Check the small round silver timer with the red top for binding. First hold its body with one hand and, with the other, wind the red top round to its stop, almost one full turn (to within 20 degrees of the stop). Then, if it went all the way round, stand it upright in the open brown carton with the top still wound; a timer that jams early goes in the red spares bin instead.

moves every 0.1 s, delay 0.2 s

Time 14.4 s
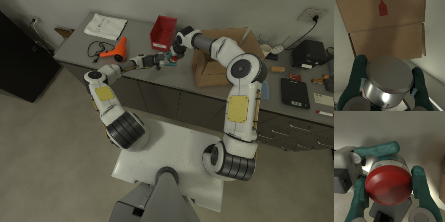C568 R511644399481591536592505538064e558576314 L514649402599503513489462592064e424616333

R500499498492538515500
R500499498491543516500
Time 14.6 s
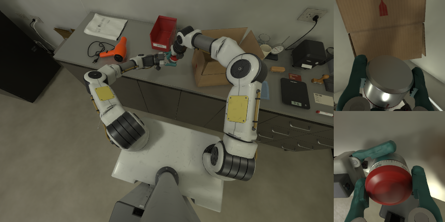C568 R511644399480591536597512522064e558576313 L514649402599503513489462592064e424616333

R500499498491544517500
R501499499491544517500
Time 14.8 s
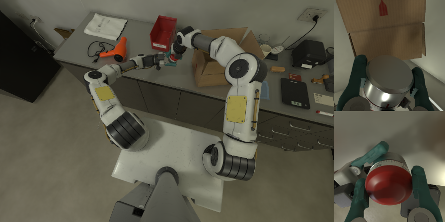C568 R511644399480591536597523493064e557575313 L514649402599503513489462592064e424616333

R501499499491544517500
R501499499491544517500
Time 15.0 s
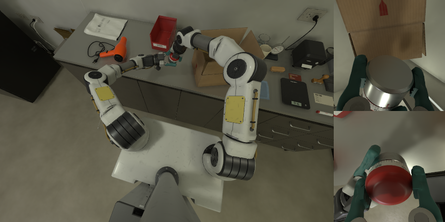C568 R511644399481591536587533462064e555573313 L514649402599503513489462592064e424616333

R500499498491544517500
R500499498491543517500
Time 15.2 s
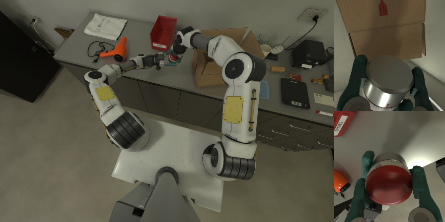C568 R511644399481591536566539436064e554573312 L514649402599503513489462592064e424616333

R500499498491544517500
R501500499491543517500 L501498499500499501500
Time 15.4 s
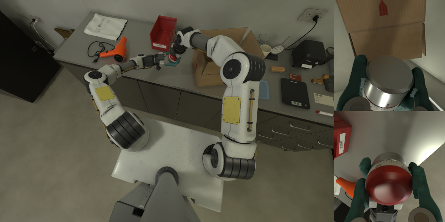C568 R511644399481591536546541421064e552572312 L514649402599503513489462592064e424616333

R501500499491544517500
R501499498491544517500
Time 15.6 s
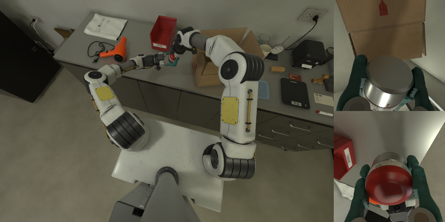C568 R511644399481591536507538408064e550571311 L514649402599503513489461592064e424616333

R500500498491544517500
R500500499491543517500
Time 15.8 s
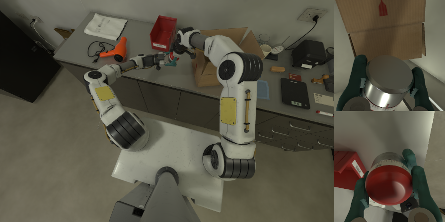C568 R511644399480591536482533407064e549570311 L514649402599503513489461592064e424616333

R500500499490544517500
R501500499491543517500
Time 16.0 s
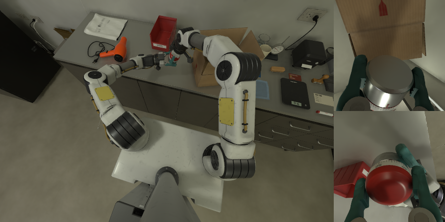C568 R511644399480591536444520420064e547570310 L514649402599503513489461591064e424616333

R501500498491544517500
R501500498491544517500
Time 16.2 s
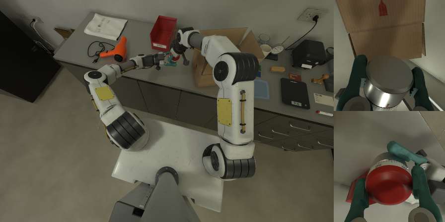C568 R511644399480591536421506439064e545569310 L514649402599503513489461592064e424616333

R500500498490544516500
R500500498490544516500
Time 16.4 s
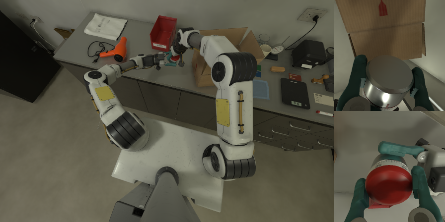C568 R511644399480591536406493466064e544569309 L514649402599503513489461592064e424616333

R500500499491544517500
R501500498491544517500
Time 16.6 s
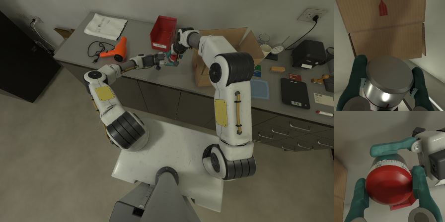C568 R511643399481591536402480497064e542569309 L514649402599503513489462592064e424616333

R501500498491544517500
R501500498491543517500
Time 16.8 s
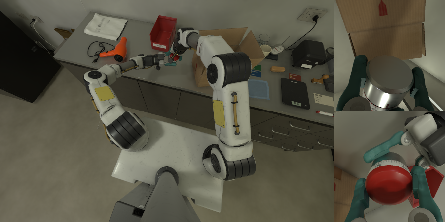C568 R511644399480591536409469528064e540569309 L514649402599503513489461592064e424616333

R500500498491543517500
R500500499490544517500
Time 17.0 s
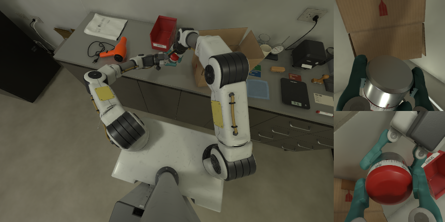C568 R511644399480591536421463550064e538568308 L514649402599503513489461592064e424616333

R500500498490544517500
R501500498490544517500
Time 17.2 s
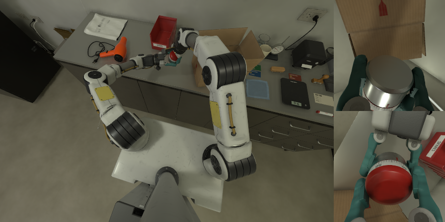C568 R511643399480591536452459577064e537568308 L514649402599503513489461592064e424616333

R501500498491543516500
R500500498491543516500
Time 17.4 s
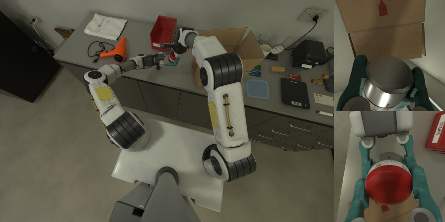C568 R511644399480591536483461590064e535569307 L514649402599503513489462592064e424616333

R500500498491544517500
R500500498490544517500
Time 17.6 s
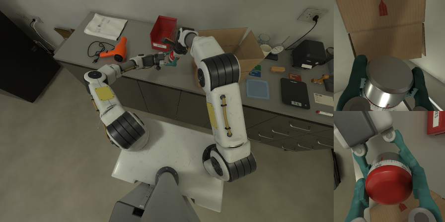C568 R511643399481591536515467593064e533569307 L514649402599503513489462592064e424616333

R501500499491543517500
R501500499492537514500
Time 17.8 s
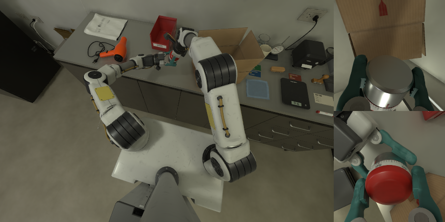C568 R511644399480591536547476585064e532569307 L514649402599503513489461592064e424616333

R501500499494530511500
R500500498495523509500
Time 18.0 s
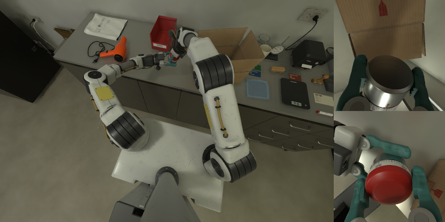C568 R511644399480591536572488569064e530569306 L514649402599504513489461592064e424616333

R500500498497516506500
R500500498498509503500
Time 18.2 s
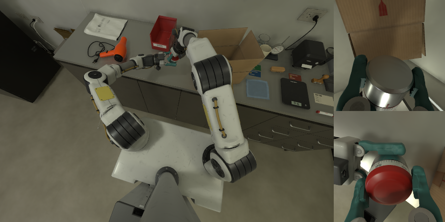C568 R511644399481591536584497554064e529570306 L514649402599503513489461592064e424616333

hold
R501500499
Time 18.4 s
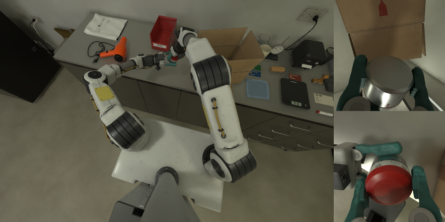C568 R511644399480591536589501545064e528570306 L514649402599503513489461592064e424616333

R501499498500500500500 L501499499500500500500
hold
hold
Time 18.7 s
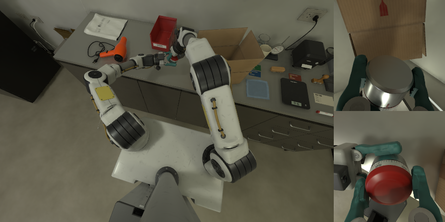C568 R511644399481591536589501545064e528570306 L514649402599504513490462592064e424616333

hold
hold
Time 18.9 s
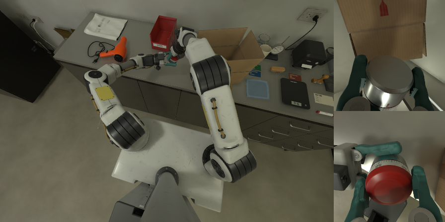C568 R511644399481591536590501544064e528570306 L514649402599504512490462592064e424616333

R501499498500500500510
hold
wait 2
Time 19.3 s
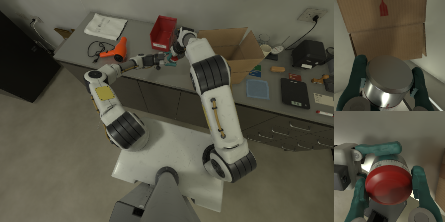C568 R511644399481591536590501544064e528570306 L514649402599504512490462592064e424616333

R501497499503500501500
R501495499508500505500
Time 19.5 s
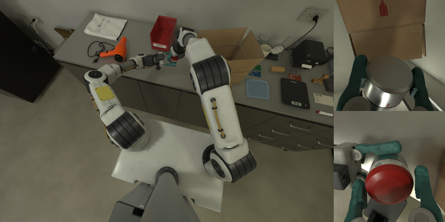C568 R511644399481591536590501544072e528570306 L514649402599504513490462592064e424616333

R501494498512500507500
R502495497512500506500
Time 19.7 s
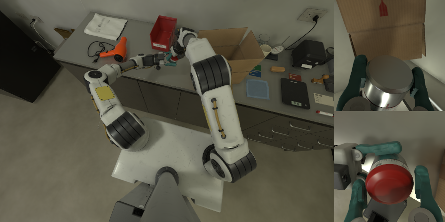C568 R511643399480590538589501545072e528569306 L514649402599504513490462592064e424616333

R502496497509500504460
R502497498505500502460
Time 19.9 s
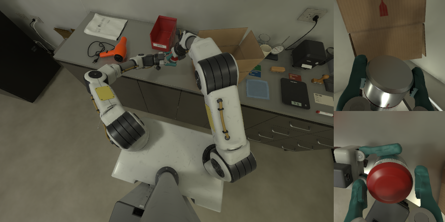C568 R511642399475585546589502545072e531566304 L514649402599504513490462592064e424616333

R501497498503500501460
hold
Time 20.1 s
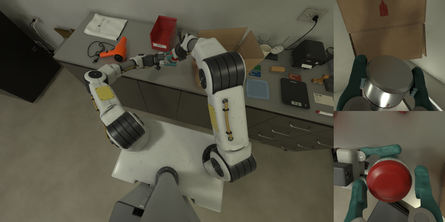C568 R511642399473582551589501545072e533564303 L514649402599504513490462592064e424616334

R501498498501500501490
R501498498500500500490
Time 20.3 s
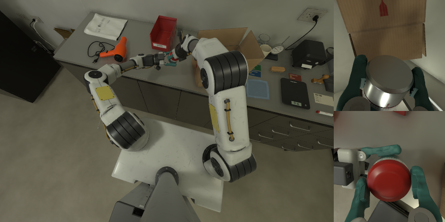C568 R512642399473581552589501545061e533563302 L514649402599504512490462592064e424616333

R501498499500500500490
L500499498
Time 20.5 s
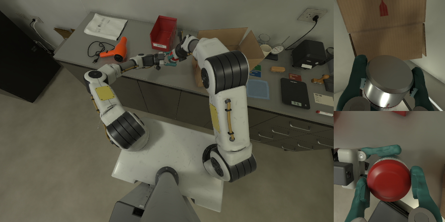C568 R512642399473581552589501545061e534563302 L514649402599504512490462592064e424616334

hold
hold
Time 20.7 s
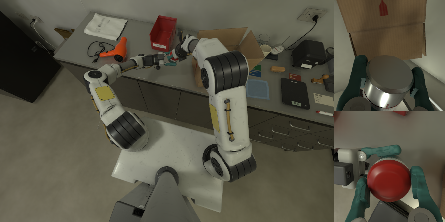C568 R512642399473581552589501545061e534563302 L514649402599504513490462592064e424616334

hold
L501499498501500500510
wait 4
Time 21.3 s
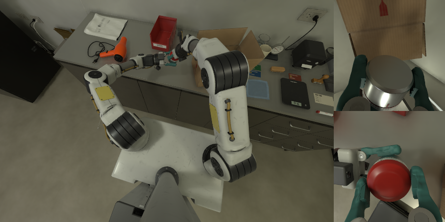C568 R512642399473581552589501545061e534563302 L514649402599504513490462592064e424616333

R500499498
L494498498
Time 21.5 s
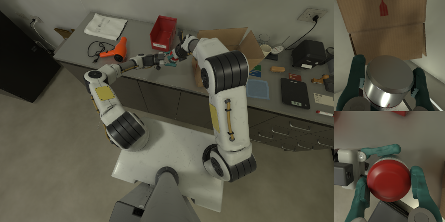C568 R512641399473581552589501545061e534563302 L514649402599504513490462592069e424616333

L479497496
R504494499 L464497494500499501500
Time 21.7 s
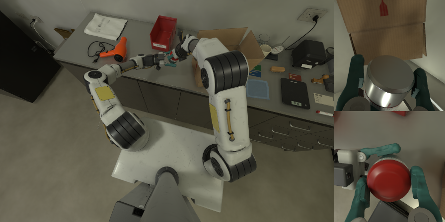C568 R512641399473581552589501545061e534563302 L514649402599504513490461592072e424616333

R511484501500502501500 L455497493501498502500
R521473504500504501500 L455496492501498503500
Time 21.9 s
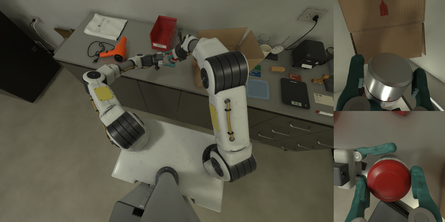C568 R511642399473581552589501545061e533563302 L512649401599504513490461592072e422615332

R530463507500506501500 L462496493502498503500
R537458510500507502500 L473497495
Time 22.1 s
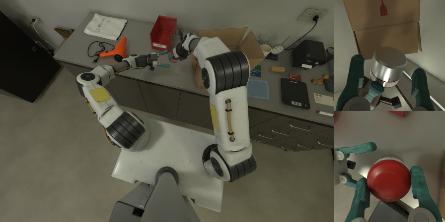C568 R513639399473581552590501544061e534562301 L501648400599505514489461591072e418613328

R543458510500507502500 L486498497
R547459511500508502500
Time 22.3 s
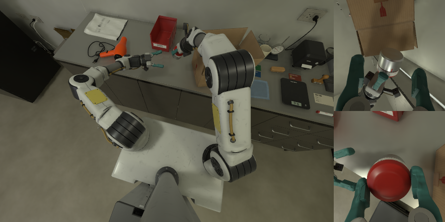C568 R517634400474581553591502541061e536560300 L495648399599506516488460591072e414611324

R549465511499509502500
R553472511498511502500
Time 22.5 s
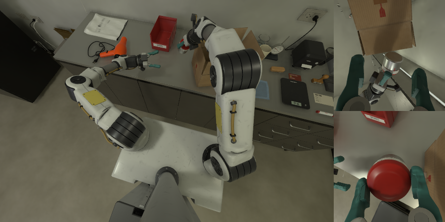C568 R528624403476581554593504536061e539559300 L489647399598507516488459590072e413611323

R558484510497512502500
R557500508496511502500
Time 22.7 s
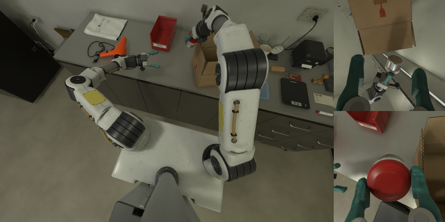C568 R537616405478581555595505530061e541558300 L489647399598507516488459590072e413611323

R553520506494511501500
R543537504492510499500
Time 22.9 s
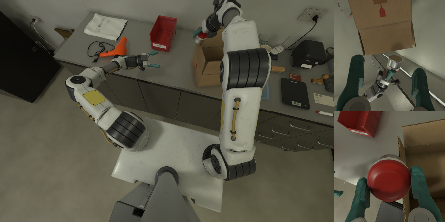C568 R545613407481581555597507524061e544560302 L489647399598507516488459590072e413611323

R531549501491509498500
R520554499490507496500
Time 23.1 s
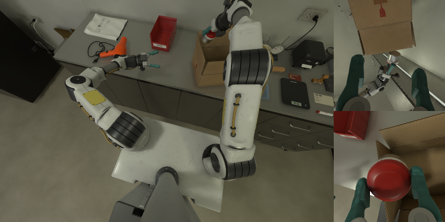C568 R559616409485584552599509514061e548564306 L489647399598507516488459590072e412611323

R511552497490505496500
R505545496491504496500
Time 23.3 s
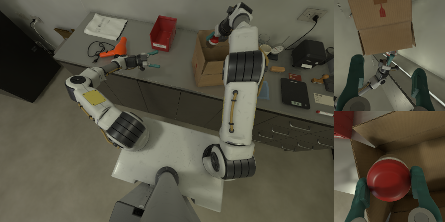C568 R566626410489587547599509507061e550569310 L489647399598507516488459590072e412611323

R502538496493503496500
R500527497495501497500
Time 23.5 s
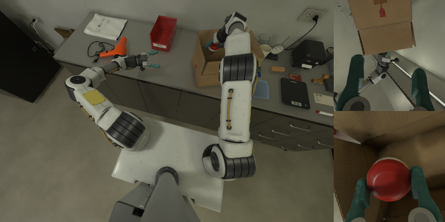C568 R569637410493591541600506502061e550575314 L489647399598507516488459590072e412611323

R500513498
hold
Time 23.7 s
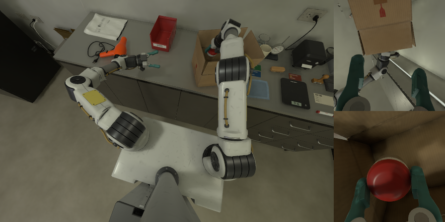C568 R569646409497593536600504500061e550580316 L489647399598507516488459590072e412611323

hold
hold
